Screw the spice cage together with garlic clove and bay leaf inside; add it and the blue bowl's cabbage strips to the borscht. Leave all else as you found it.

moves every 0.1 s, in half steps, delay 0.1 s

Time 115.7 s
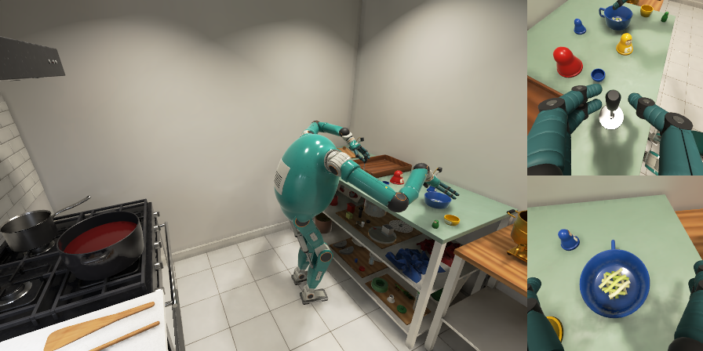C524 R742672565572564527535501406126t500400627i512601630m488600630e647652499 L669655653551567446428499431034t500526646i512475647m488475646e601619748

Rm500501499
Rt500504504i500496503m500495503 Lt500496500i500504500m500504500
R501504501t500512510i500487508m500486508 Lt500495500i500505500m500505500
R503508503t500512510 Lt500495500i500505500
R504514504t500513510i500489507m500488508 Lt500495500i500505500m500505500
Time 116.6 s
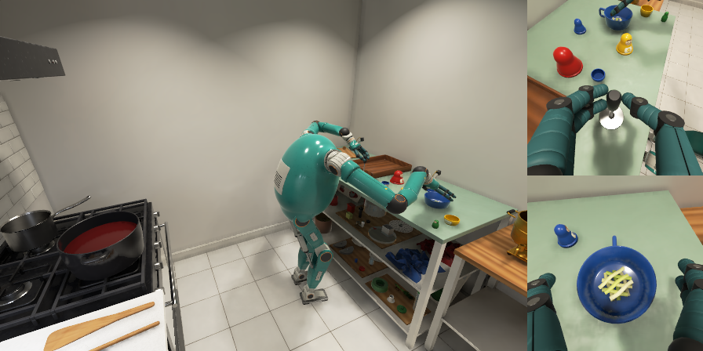C524 R743678567572564526535500406126t500414638i512585640m488586639e647655501 L669655653551567446428499431016t500517645i512484647m488483647e601619748

R504542502t500500501i500498501m500499500e495516507 Lt500495500i500505500m500505500
R504542502t500507503i500492503m500493503e495514507 Lt500495498i500503499m500504499
R506538500t500497498i500502499m500501500e495516507 Lt500486493i500509496m500512495
R504532502e497514506 Lt500478488i500515492m500519491
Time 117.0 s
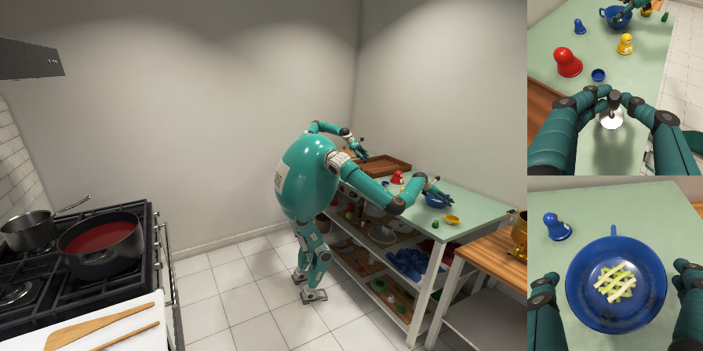C524 R744687567572564526535500406126t500419641i512580642m488582641e646659502 L669655653551567446428500431010t500514646i512488646m488484647e601619748

R503520500 Li500514493
Lt500479489i500514494m500520491
Lt500478488i500514494m500521491
Lt500477487i500514493m500521490
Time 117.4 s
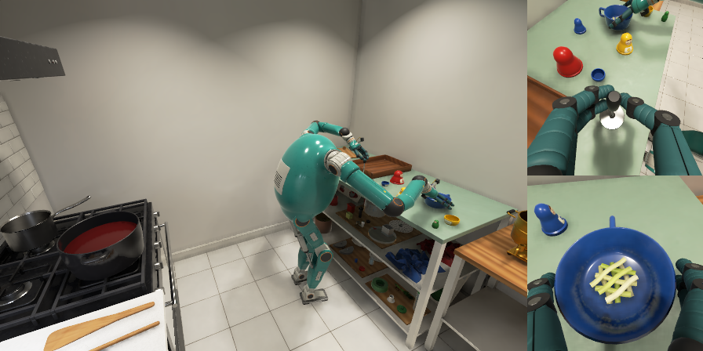C524 R745690567572564526535500406126t500415639i512584641m488584640e646661503 L669655653551567446428500431007t500512644i512491645m488485646e601619748

Lt500482491i500509496m500517493
Rt500503502i500497502m500497502 Lt500481490i500510495m500519492
Rt500511506i500489506m500489506 Lt500479488i500512494m500521491
Rt500511506m500489506 Lt500484492i500508496m500517493
Rt500510504i500489504m500489504 Lt500482491i500509496m500518493
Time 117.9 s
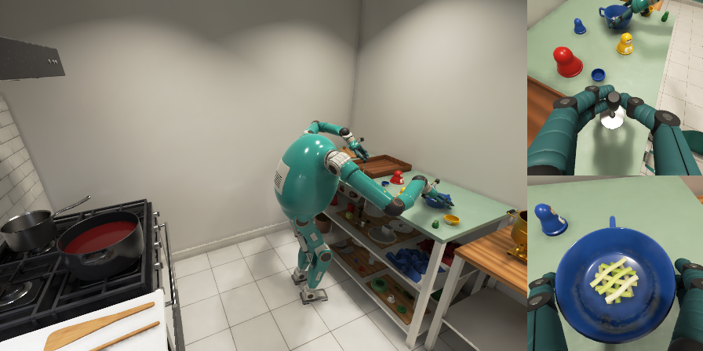C524 R745690567572564526535500406126t500418641i512581642m488581642e646661503 L669655653551567446428500431006t500512644i512491645m488485646e601619748

Rt500494497i500499500m500491502 Lt500480489i500511494m500520491
Ri500504499m500487501 Lt500478488i500514494m500522490
Rt500505502i500489504m500493503
Rt500521507i500478506m500486504 Li500513494
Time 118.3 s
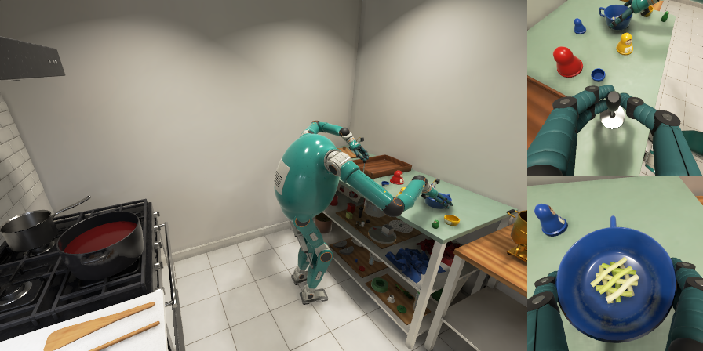C524 R745690567572564526535500406126t500418642i512577645m488566647e646661503 L669655652551567446428500431006t500511644i512491645m488485646e601619748

Rt500531509i500470507m500480505
Ri500476505m500476504
Rt500530508i500472503m500470502 Lt500483491i500508496m500518492
Rt500529507m500470501 Lt500485493i500506497m500516493
hold
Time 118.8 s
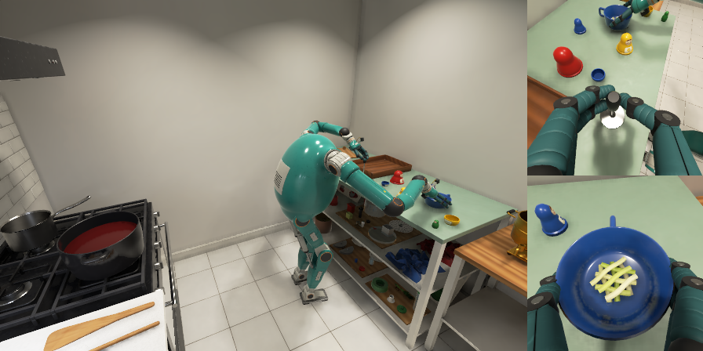C524 R745690567572564526535499406123t500426645i512568647m488564648e646661503 L669655653551567446428500431006t500512644i512491645m488485646e601619748

Rm500471502 Li500507497
R500496500 L500494500
R500488500 L500488500
R500472500 L500474500
R500454500 L499460501
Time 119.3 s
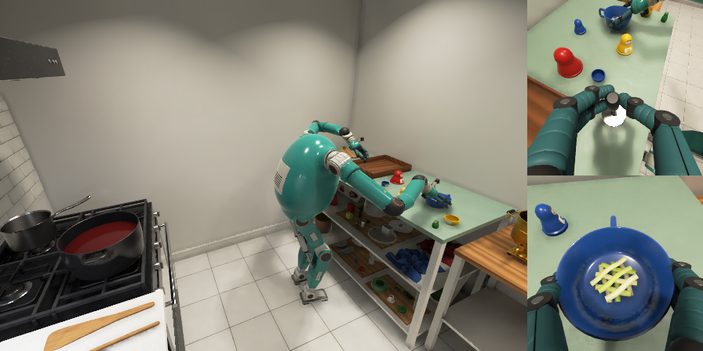C524 R745690567572564526535500406122t500427645i512568646m488565647e646661503 L669654652551567446428499431006t500511644i512491645m488484646e601618748

R499436501 L501446504t500483491i500509496m500519492
R496424504 L505436509501498499500t500481490i500511495m500521491
R490412509500494500500 L513432518501494499500t500478488i500513494m500523490
R481410515500490500500t500528507i500472504m500470502e513452488 L521434529500490500500i500512494
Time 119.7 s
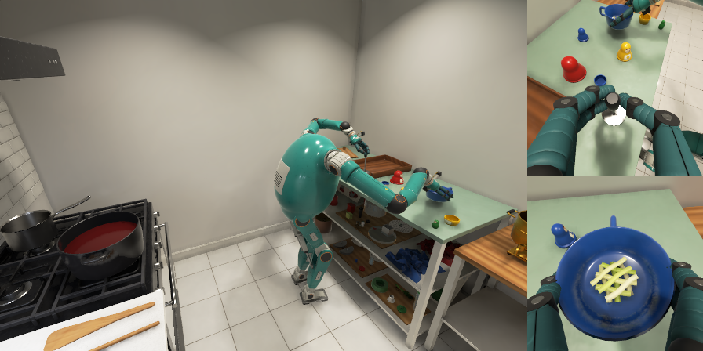C524 R744677568572564526535500406122t500427645i512568646m488565647e649655502 L670643653552567447428500430006t500511644i512492645m488484646e601613748

R468410524500484500500e509450486 L529438541500486500500t500478488m500524489
R456410532500478500500e506454486 L534444550500484500500
R449414536501476501500e506456489 L538448554500484500500
R446416538501474501500 L541450557500482500500
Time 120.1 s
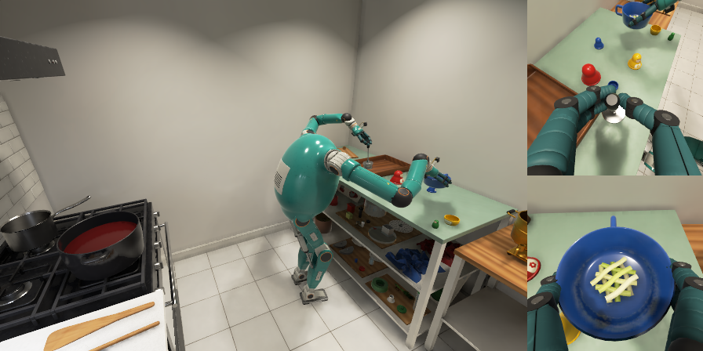C524 R738657573569564534545500411122t500427645i512568646m488565647e651645499 L675629662557567452435500424005t500510644i512493644m488484646e599607748

R447414540501472499500 L540448556500482500500
R445418541500472500500t500527507i500471504 L538450557500482500500e499480496
R440420544500470500500 L541448557501480499500
R438424545500468500500 L541448557501480499500
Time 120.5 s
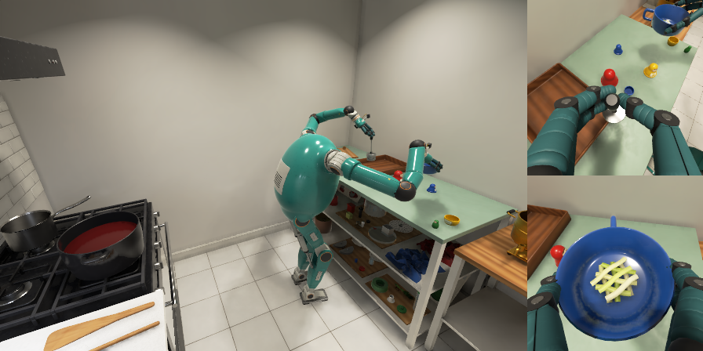C524 R725639582560564548562500422122t500427645i512568646m488565647e653637499 L684618675562567459446499416004t500510644i512493644m488484646e598604747

R435438548500466500500 L540448556500482500500
R432452550501466501500 L540448556500482500500
R435468548503468500500 L540450556501482499500i500510496m500525488
R443480541501472499500 L540448556501480499500
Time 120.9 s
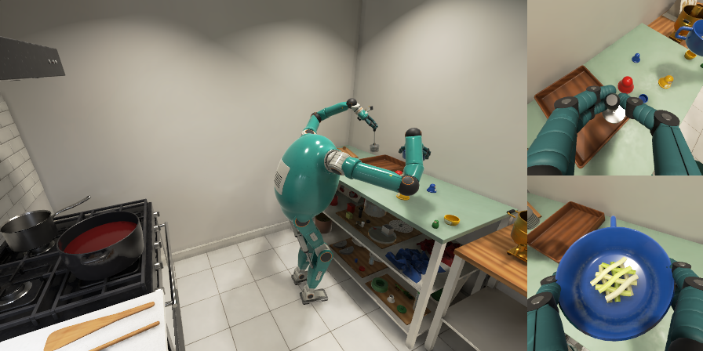C524 R711626592547564561579500439123t500426645i512568646m488565647e657632502 L693607687567567469458499409004t500510644i512493644m488484646e601601746

R459492529500480500500 L538448554501480499500
R475498520500486500500t500526507m500469503 L537450553501482499500
R487500509 L534456547500484500500
R497498503501498501500 L529462541499486499500
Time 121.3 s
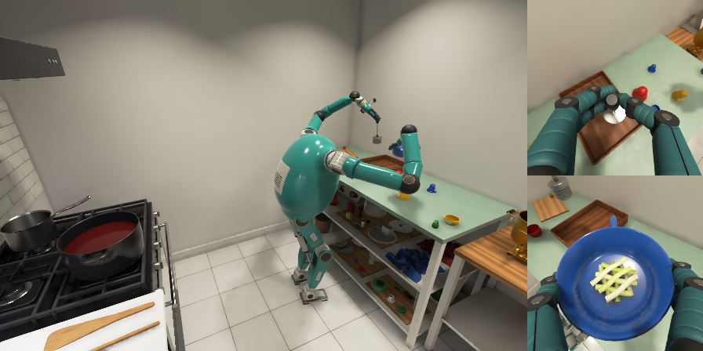C524 R701623600536564568588500453123t500426645i512568646m488565647e659632505 L702596700571567479471500404004t500510644i512493645m488484646e606598742

R500498500 L521472529500490497500
L512482519501494499500
hold
hold
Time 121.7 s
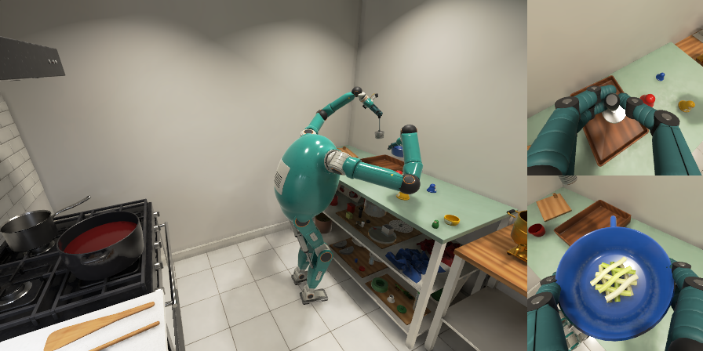C524 R701623600535564568589500454123t500426645i512568646m488565647e659632505 L707590707572567484478500402004t500510644i512493645m488484646e610596740

Rt500525507i500470504 L500498500
hold
hold
hold
